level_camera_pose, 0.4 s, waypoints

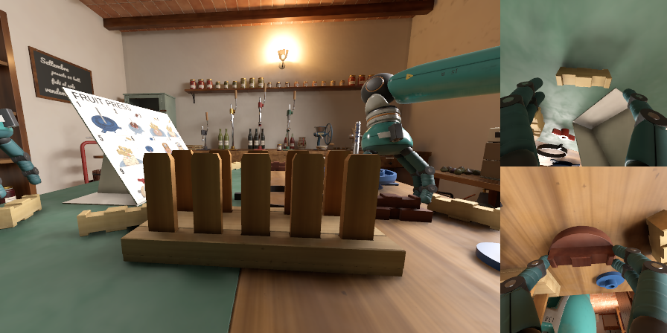R 281 108 353, -5 93 -35, 99 -1 -15, 89, tips 0 -57 145, 12 49 146, -12 49 146. L -446 82 338, 21 97 9, -47 2 88, 120, tips 0 69 146, 12 -68 147, -12 -68 147. Base. Head -14 8. Camera 151, 0 14 99, 100 0 0
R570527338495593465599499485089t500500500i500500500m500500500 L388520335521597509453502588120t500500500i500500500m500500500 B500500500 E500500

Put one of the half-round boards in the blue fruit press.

R570525338495593465599499485072t500520500i500485500m500485500 L388520335521597509453502588119i500501500m500501500
